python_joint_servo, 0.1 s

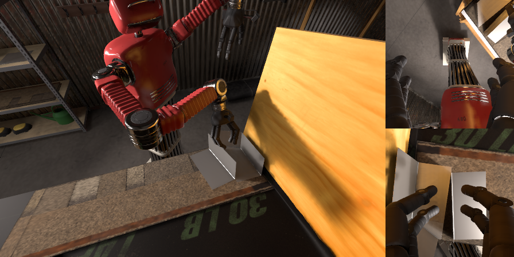R joints 96 28 -97 109 -120 101 23, 547 -154 1236, 48 -36 -80, -57 -82 2, 36, tips 18 -26 147, 18 26 147, -18 25 147, -18 -26 147. L joints 132 30 -94 92 -53 105 -24, 411 121 1505, 0 0 -100, 0 -100 0, 126, tips 18 74 147, 18 -74 147, -18 -74 147, -18 74 147. Torso joints 657. Camera 649 -603 1852, -34 55 -76, 87 50 -2
right.servo_j([1.670, 0.496, -1.684, 1.896, -2.090, 1.769, 0.395])
right.gripper.move(0.036)
right.move_thumb(0.018, -0.026, 0.147)
right.move_index(0.018, 0.026, 0.147)
right.move_middle(-0.018, 0.025, 0.147)
right.move_ring(-0.018, -0.026, 0.147)
left.servo_j([2.302, 0.530, -1.636, 1.612, -0.917, 1.838, -0.418])
left.gripper.move(0.126)
left.move_thumb(0.018, 0.074, 0.147)
left.move_index(0.018, -0.074, 0.147)
left.move_middle(-0.018, -0.074, 0.147)
left.move_ring(-0.018, 0.074, 0.147)
torso.move(0.657)

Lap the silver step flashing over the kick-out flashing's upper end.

right.servo_j([1.688, 0.493, -1.703, 1.902, -2.073, 1.778, 0.399])
right.move_middle(-0.018, 0.026, 0.147)
right.move_ring(-0.018, -0.026, 0.146)
left.servo_j([2.303, 0.527, -1.635, 1.609, -0.916, 1.840, -0.419])
torso.move(0.656)
